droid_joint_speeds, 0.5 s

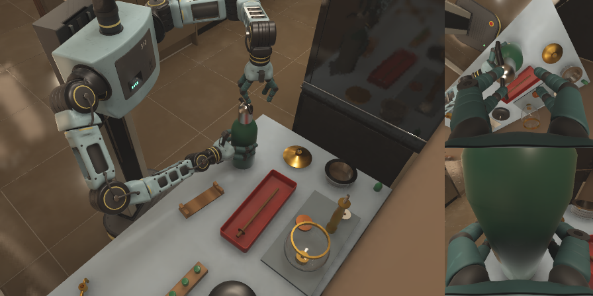R joints 31 34 -74 99 -4 -3 134, 450 79 117, 46 86 -24, 88 -47 -1, 84, tips 19 -49 131, 19 51 131, -19 51 132, -19 -49 132. L joints 96 31 -81 94 -84 101 93, 477 97 331, 0 0 -100, 88 48 0, 46, tips 19 31 131, 19 -31 131, -19 -28 131, -19 39 131. Torso joints 710. Base. Camera 677 -713 1041, -24 60 -76, 93 36 0

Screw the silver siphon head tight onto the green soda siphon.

[0.00, 0.00, 0.00, 0.00, 0.00, 0.00, 0.00, 0.38, 0.000, 0.000, 0.000, 0.000, 0.000, 0.000, 0.000, 0.000, 0.000, 0.000, 0.000, 0.000, 0.01, -0.01, 0.02, 0.10, 0.03, 0.01, 0.11, 0.57, 0.000, 0.000, 0.000, 0.000, 0.000, 0.000, 0.000, 0.001, 0.000, 0.000, -0.011, 0.000, 0.000, 0.000, 0.000, 0.000]
